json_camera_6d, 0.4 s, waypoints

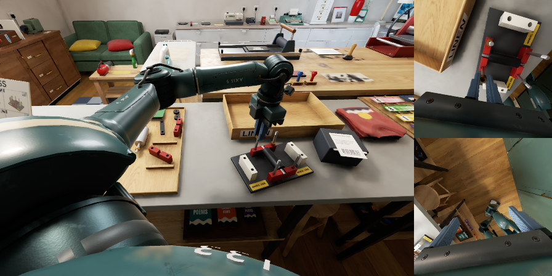R 463 244 79, -1 75 66, -16 65 -74, 110. L 172 -13 571, 0 74 67, 32 63 -70, 15. Base. Head 41 42. Camera 1328, 0 -74 -67
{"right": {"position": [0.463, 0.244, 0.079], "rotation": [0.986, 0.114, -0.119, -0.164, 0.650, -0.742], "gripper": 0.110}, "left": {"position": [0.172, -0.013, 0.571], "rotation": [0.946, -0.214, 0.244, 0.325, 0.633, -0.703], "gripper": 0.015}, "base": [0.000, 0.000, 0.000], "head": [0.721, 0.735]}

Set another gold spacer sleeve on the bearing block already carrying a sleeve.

{"right": {"position": [0.463, 0.244, 0.079], "rotation": [0.986, 0.114, -0.119, -0.164, 0.650, -0.742], "gripper": 0.110}, "left": {"position": [0.172, -0.004, 0.579], "rotation": [0.945, -0.205, 0.254, 0.326, 0.636, -0.700], "gripper": 0.010}, "base": [0.000, 0.000, 0.000], "head": [0.720, 0.735]}
